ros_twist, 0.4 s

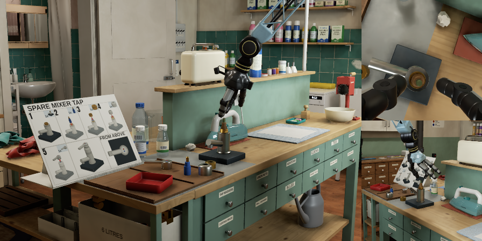R 731 247 203, 38 6 -92, 34 -94 8, 39, tips 0 -32 176, 30 125 157, 0 30 178, -30 125 157. Camera -391 1740 482, 66 -73 -17, -74 -67 0

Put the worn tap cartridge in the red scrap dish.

twist: {linear: {x: -0.001, y: 0.000, z: -0.011}, angular: {x: 0.01, y: 0.01, z: -0.01}}
gripper: {position: 0.034}
thumb: {thumb_x: 0.000, thumb_y: 0.007, thumb_z: -0.001}
index: {index_x: 0.000, index_y: 0.000, index_z: 0.000}
middle: {middle_x: 0.000, middle_y: -0.008, middle_z: -0.001}
ring: {ring_x: 0.000, ring_y: 0.000, ring_z: 0.000}
